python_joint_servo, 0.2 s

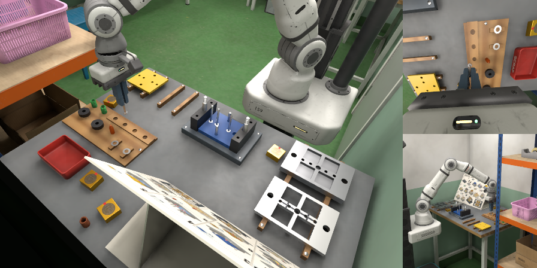R joints 33 31 93 0 57 56, 533 -311 93, 0 0 -100, 100 1 0, 5. Torso joints 393. Camera 850 153 545, -57 -36 -74, -58 81 6
arm.servo_j([0.583, 0.532, 1.620, 0.001, 0.987, 0.980])
arm.gripper.move(0.005)
torso.move(0.393)

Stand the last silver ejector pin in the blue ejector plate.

arm.servo_j([0.536, 0.427, 1.754, 0.002, 0.962, 1.027])
arm.gripper.move(0.000)
